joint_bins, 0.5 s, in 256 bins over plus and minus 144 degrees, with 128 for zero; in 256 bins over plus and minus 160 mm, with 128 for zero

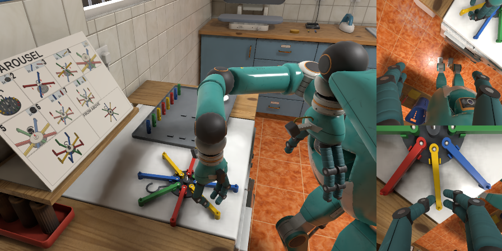R joints 117 33 -73 78 -84 94 53, 524 24 38, -5 0 -100, -95 -32 5, 14, tips 0 -16 145, 12 16 146, -12 15 147. L joints 118 64 -43 124 -58 112 6, 346 136 206, 0 0 -100, 0 -100 0, 126, tips 0 75 145, 12 -74 147, -12 -74 147. Torso joints 381. Base. Camera 707 483 589, -22 -82 -54, -97 26 -1

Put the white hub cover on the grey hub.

125 147 130 151 131 128 122 192 128 97 128 128 158 128 128 158 128 128 128 128 128 128 128 128 255 128 128 128 128 128 128 128 128 128 128 128 128 128
